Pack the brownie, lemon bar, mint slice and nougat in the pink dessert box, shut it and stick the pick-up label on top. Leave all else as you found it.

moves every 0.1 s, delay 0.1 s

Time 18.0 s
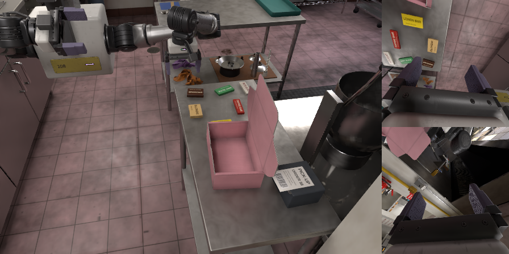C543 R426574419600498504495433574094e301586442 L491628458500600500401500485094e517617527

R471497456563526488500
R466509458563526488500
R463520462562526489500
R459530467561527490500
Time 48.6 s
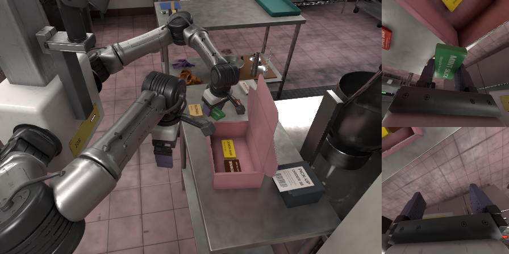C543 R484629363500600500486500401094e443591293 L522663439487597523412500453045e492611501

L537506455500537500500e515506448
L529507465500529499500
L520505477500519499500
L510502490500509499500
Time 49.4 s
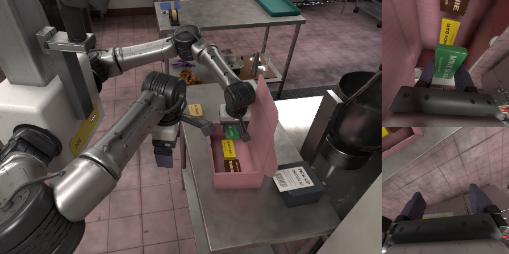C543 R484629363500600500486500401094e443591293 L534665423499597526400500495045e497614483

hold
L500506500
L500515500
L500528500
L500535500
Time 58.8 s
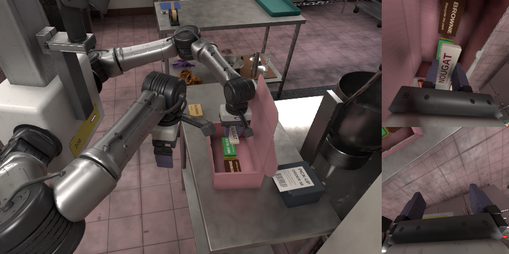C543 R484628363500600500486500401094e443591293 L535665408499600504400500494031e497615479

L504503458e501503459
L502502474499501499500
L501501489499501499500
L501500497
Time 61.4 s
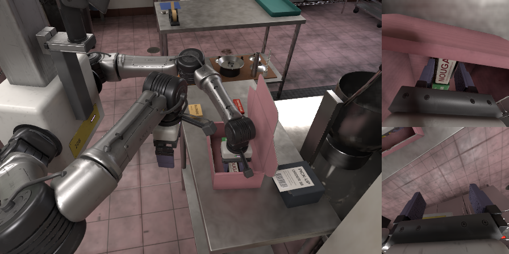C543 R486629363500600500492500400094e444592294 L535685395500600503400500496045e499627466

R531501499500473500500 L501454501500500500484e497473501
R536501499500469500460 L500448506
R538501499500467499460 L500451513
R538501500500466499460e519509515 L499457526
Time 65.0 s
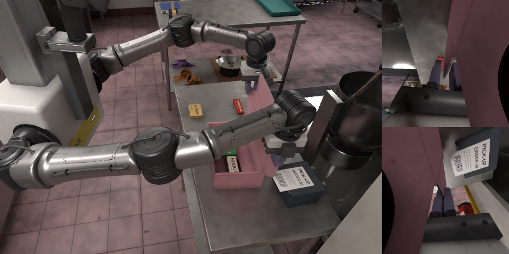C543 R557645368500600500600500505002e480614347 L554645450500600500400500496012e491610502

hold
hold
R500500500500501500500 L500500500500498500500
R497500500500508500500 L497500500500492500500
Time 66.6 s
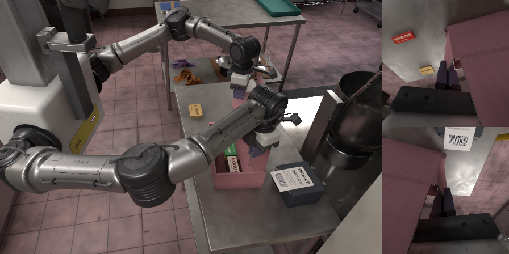C543 R543646377504600500534499406002e475610330 L541646440505600500475502403002e488605505

R487506513504530489500e492493481 L488506485497470489500
R485510510505525484500 L485510488497476485500
R482514507505518480500 L483514491497483480500
R480518502504509475500 L480519495499491475500e491493514
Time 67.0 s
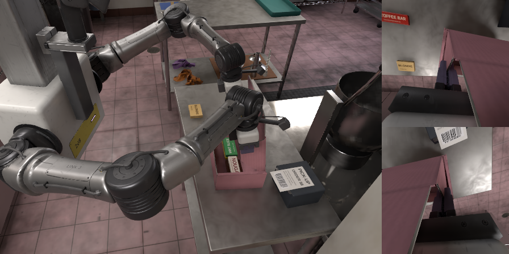C543 R538650381526597501499501400002e471608320 L535650435527596501510499400002e486602508

R479522499502502472500 L479523498501497473500e492495512
R481525497500497471500 L480526501503503472500
R483526496498495472500 L483527503505506473500
R488523496497494476500 L488524503506506477500
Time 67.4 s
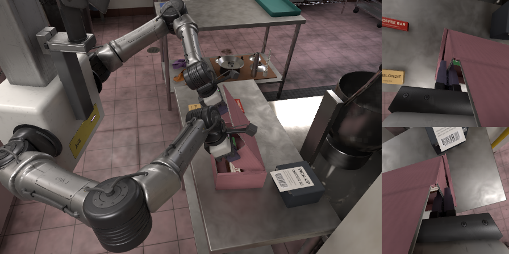C543 R530660380562578503502502400002e465611307 L527659435562578503507499400002e484602512

R492517496496495482512 L492518503505505483500
R497509498497497490500 L496510501503503491500
L499504501
hold
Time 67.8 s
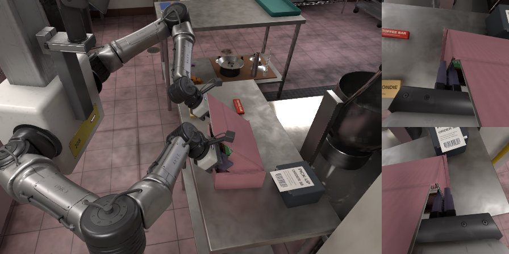C543 R527664379574567503507498400002e464615304 L525664436575567503503502400002e486605511

hold
hold
R499500500500500500512
R494496500e497493497
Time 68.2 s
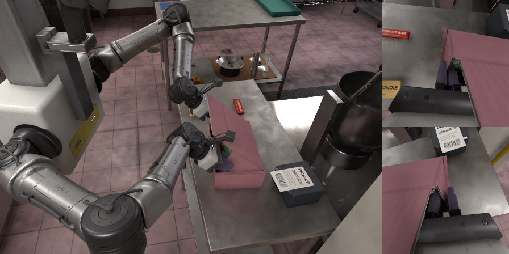C543 R528664379574567503507497400023e464615304 L525664436574567503502502400002e486605511

R488490499500500500513
R480481499499499500500
R474475500496496500500
R473470503489489500500
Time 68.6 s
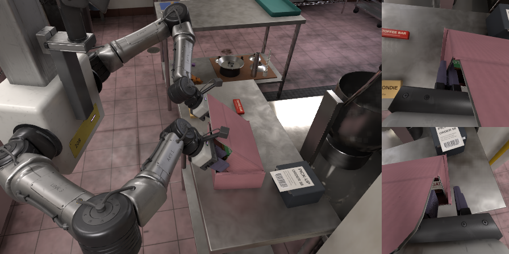C543 R520657379575567503509495401036e461610302 L525664436574567503502502400002e486605511

R475470506481483500500e488466503
R477469508476479499500e488462507
R479469510475477499500e487463509
R481471510474477499500e487466510
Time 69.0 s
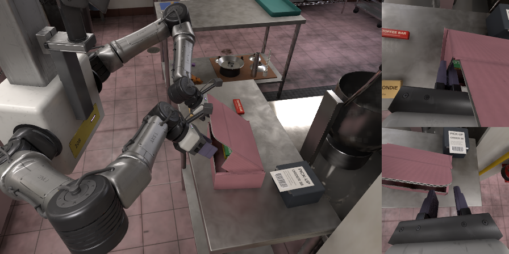C543 R511645382574567504535466413036e456596304 L525664436574567503502502400002e486605511

R485474511474476499500e488469511
R492479512474476499500e492474513
R499483514474476499500e495478516
R505488515474476499500e499482518
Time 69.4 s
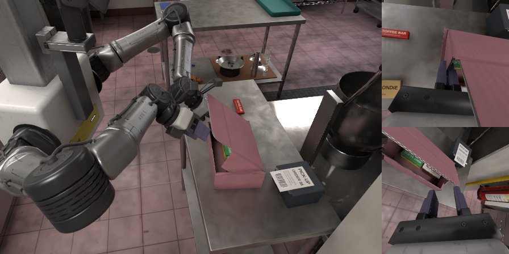C543 R507636387573568504559439447036e452584309 L525664436574567503503502400002e486605511

R508490515474477498500e501484519
R510492514476478498500e502487518
R509493513479480499500
R506495510484485500500
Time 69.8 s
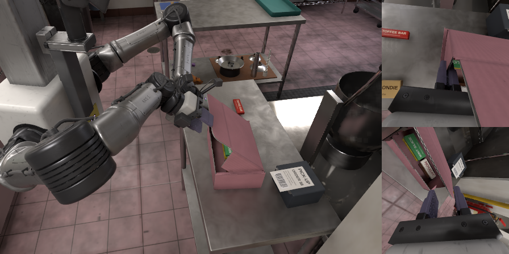C543 R510632393573568504568427491036e453579316 L525664436574567503502502400002e486605511

R503496506490491499500
R501498503495496499500
R501499500
hold
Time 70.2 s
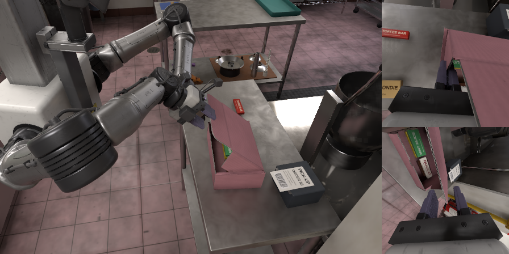C543 R511631395573568503568427503036e453577318 L525664436574567503502502400002e486605511

hold
R503506500
R507511500500500499500
R511514500
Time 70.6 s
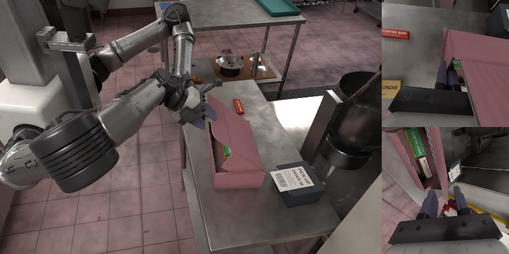C543 R513633395574568503568426503036e454579319 L525664436574567503502502400002e486605511

R513513501500500499500
R512512501
R509508501501500499464 L500500500500500500526
R504504500
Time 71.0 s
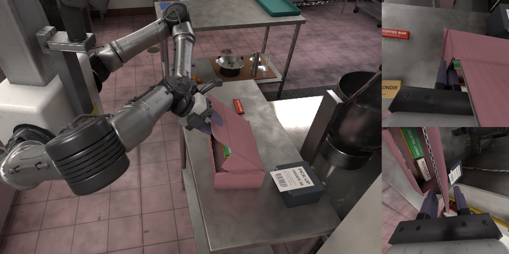C543 R517638395574567503567426503036e458582320 L525664436574567503503502400002e486605511

hold
hold
hold
hold
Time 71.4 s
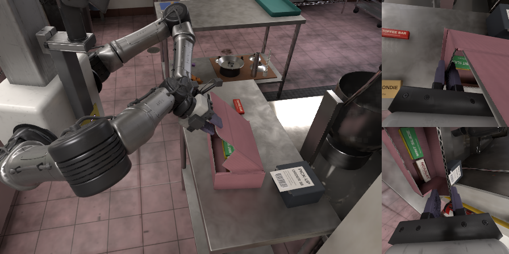C543 R518638395575566504566425503016e458583319 L525664436574567503503502400017e486605511

hold
hold
L499500500
R500500500 L494497499
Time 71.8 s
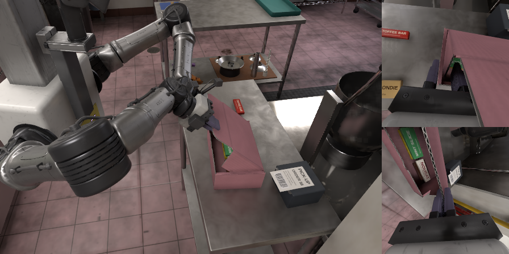C543 R518638395575566504566425503002e458583319 L525664436574567503503502400028e486605511

R501499500500500501500 L487493499
R503497500 L477486498e495487499
R505496500500500502500 L471482501501501500472e492484502
R506495500 L474483513501503501500e485487517
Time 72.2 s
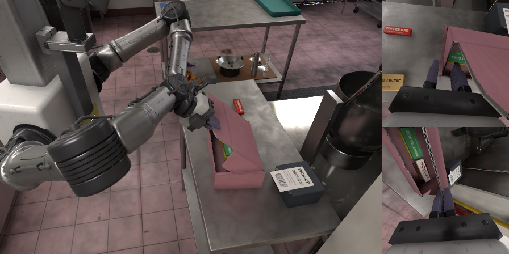C543 R519637395574568504568426503002e458582320 L517659436574567503502503400028e484600511

R507494501500500501500 L483488529502505503500e476495535
R507494501 L495494542503507504500e468504550
R506495501500500498500 L505497545505510505500
R505497501500500495500 L520500536507515508500
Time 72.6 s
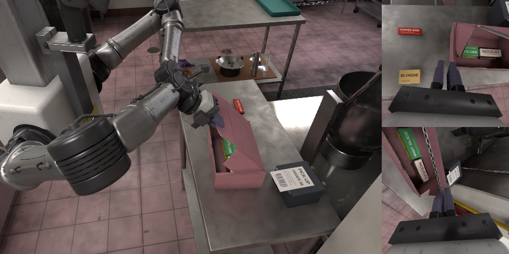C543 R521635395573568504568427503002e458582320 L513656451571570499492507401002e472601529

R504498500500500492500e500498502 L535503522509520510500
R504500500500500489500e500499502 L549504510510525512500
R504500499501500486500e502502501 L556505503511528513500
R502502499501500483500 L559505500512529514500
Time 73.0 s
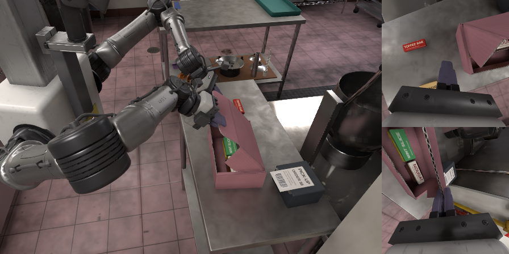C543 R523635395581558504558418503002e458582320 L531658457556582488458516411000e470603534

R501503500501500482500 L558505498512529513500
R501505500501500481500 L554506492512529513500
R501505500501500481500 L548507485512528513500
R501506500501500480500 L539510472512527513500
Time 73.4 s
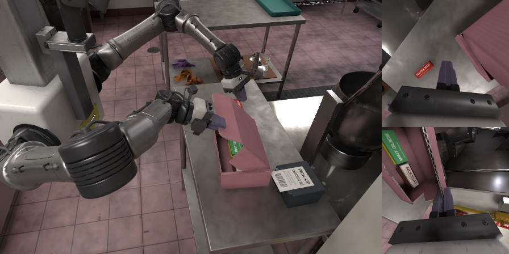C543 R523637395593536504536407501002e461587320 L553660454534593485424518438000e482605519

R502506500501500480500e512515507 L530512461511526513500
R501507500501500480500e513515509 L522514450511526512500e533514428
R501507500501500481500 L517514445511525511500e528516422
R501508500501499482500 L514514445510523511500e521520418
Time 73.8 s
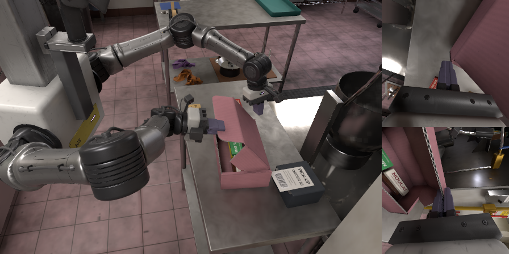C543 R523639395599510504510400500002e466593324 L564665436513599491405510471000e495611491

R501508500501499482500 L512515447509521510500e514525416
R500507500501499483500 L505517451506516507500e507524428
R500507500501500483500 L497519456504510504500
R500506501501500485500 L490519466
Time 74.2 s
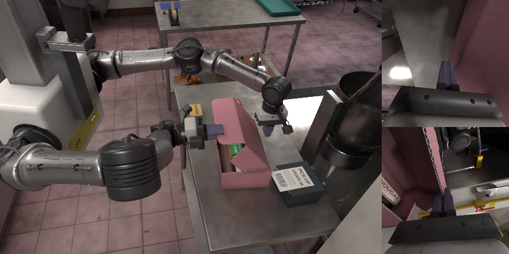C543 R523643395599486505486401499002e472601327 L566672415500600499400500494000e498621462

R500505501501500488500e508519504 L486515477
R500503501501500492500e506518499 L487508489
R500502501500500495511e504515496 L489504496500500500500
R500500500500500496500 L494501499
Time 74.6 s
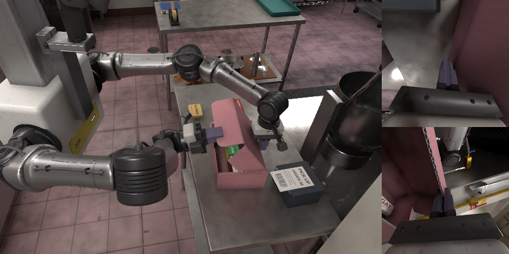C543 R523644395596474505474403499002e474607328 L561676409500600500400500495000e498621461

L496501499
hold
hold
L500500500
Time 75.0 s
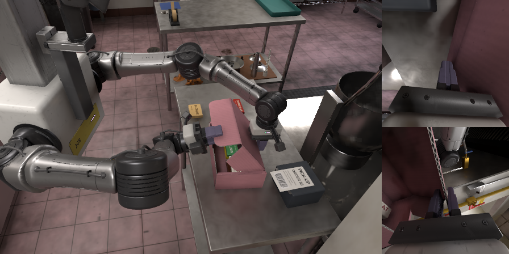C543 R523644395596472505472404499014e474608327 L560676409500600500400500496000e498621462

R501501500500500501505
R501503500500500502500
R500506500500500504500e500509493
R499511500500500508500e500516488
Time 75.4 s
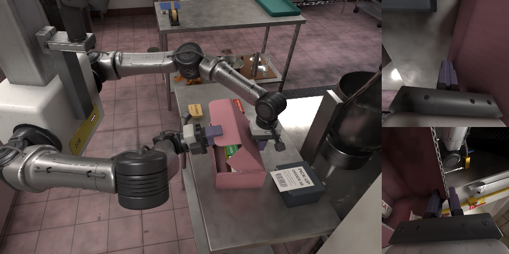C543 R523645395597475505475403499019e474610326 L560676409500600500400500496000e498621462

R499516499499500512509e499514487
R499520499499500518500e498505490
R499521500499500523510e496497490
R499522500498500528500e495494492
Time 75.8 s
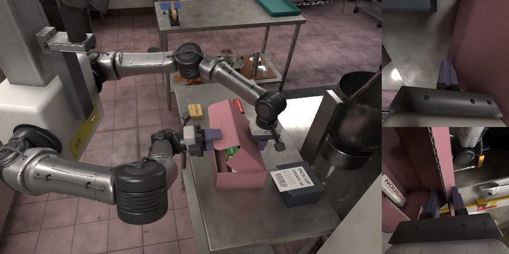C543 R522652395600498505498400500039e473612322 L560676409500600500400500495000e498621462

R499523500498500532500e493490491
R498522500498500534500e493488492
R497522500498500534507e493486493
R495520499498500532500
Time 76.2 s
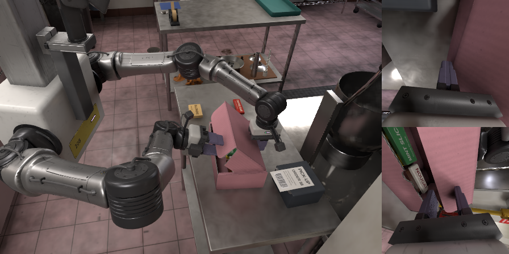C543 R521661395591541504541409502046e471608319 L560676409500600500400500495000e498621462

R492518499498500530500
R491518499499500525500
R492518500499500519500
R493519500499500513500
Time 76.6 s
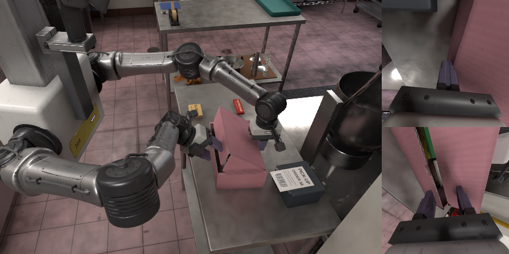C543 R517668395572569504569428503046e470606318 L560676409500600500400500495000e498621462

R494518500499500510500
R492514499500500507500
R489507499500500504500
R488500499
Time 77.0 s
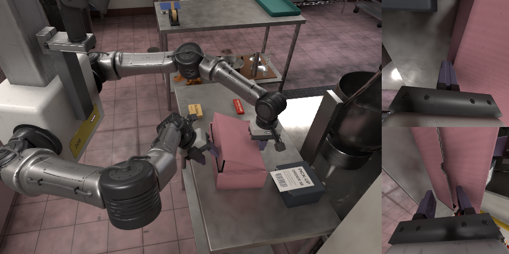C543 R514673395565576503576435503046e470608318 L560676409500600500400500495000e498621462

R490495499
R493495500
hold
hold
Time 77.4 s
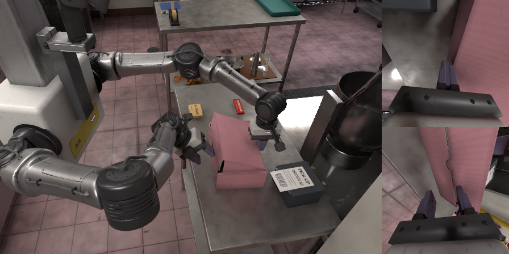C543 R511672395565576503576435504046e470607318 L560676409500600500400500495000e498621462

hold
R502493500500500501500e497490500 L501496500
R504484500e495486500 L502491500
R508471500500499502500 L503483500
R512466500500499503500 L502478500
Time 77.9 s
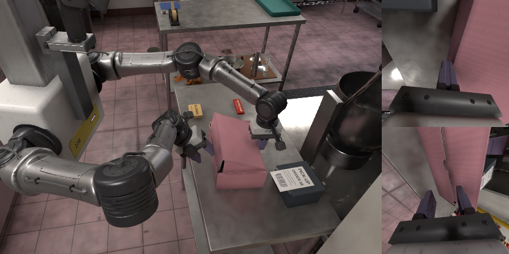C543 R512667395564577503577436504046e468602317 L560673409500600500400500495000e498620462

R521474500499499504500 L498472500
R526491501499500505500 L495470501
R519512502500500504500 L495469504e496480505
R507525502 L496473508e496481507
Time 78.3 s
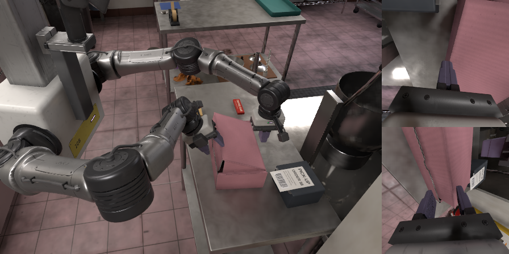C543 R520659395559581503581441505046e468601319 L559662409500600500400500495000e496613463

R498533500500500501500 L497479516
R496533499 L500485525
R496528500e506513502 L503490533
R497520500 L505493538
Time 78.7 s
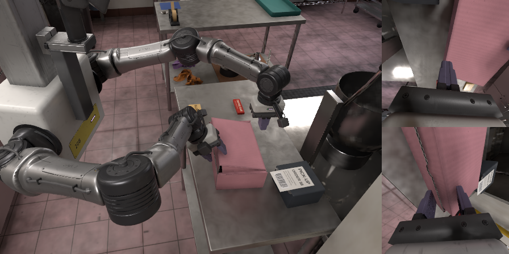C543 R520672395558582503581442505046e471607319 L559654417500600500400500495000e496608471

R498513500 L505496540
R497506500 L505496540
R495490500 L504496538e496496525
R493475499500500501500 L504496536e495495522
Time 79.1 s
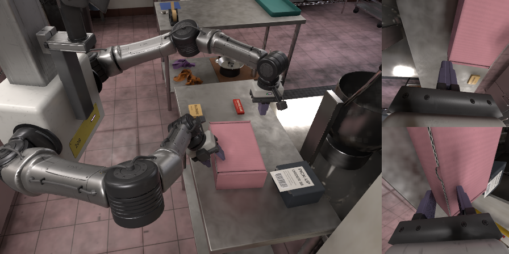C543 R519676395558582503581442505046e471608319 L561652433500600500400500495000e495607483

R492464499 L504496530
R492463499 L504497524
R494471499 L502498516
R496482500 L501499510
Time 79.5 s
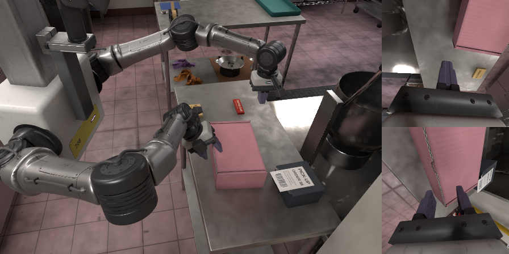C543 R516662394557582504582443505046e467600317 L563650445500600500400500495000e494607489

R498492501
hold
L500500500
hold
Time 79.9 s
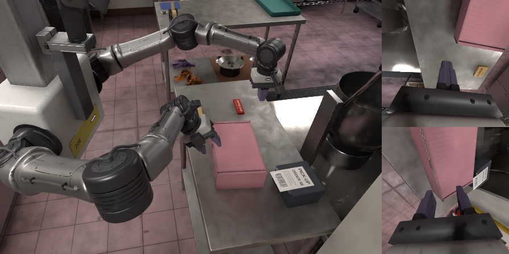C543 R515659394557582504582443505046e466599317 L563650447500600500400500495000e493607490

R502500499500500500488
R510500494500499498500e498499496
R520501486500498496500
R536501476501496492500
R548502468501495490500
